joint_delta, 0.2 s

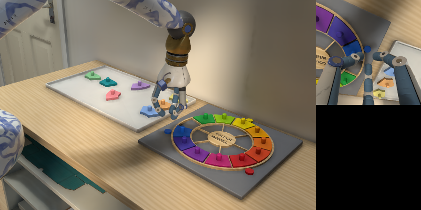R joints 36 48 13 74 -9 63 -102, 543 -259 82, -6 5 -100, 19 98 4, 22, tips 0 -19 147, 17 9 146, -16 9 147. Torso joints 527. Base. Camera -146 -821 543, 67 59 -44, 67 -74 3

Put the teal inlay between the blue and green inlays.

R430473479549530463673501t500500500i500500500m500499500 B500500500
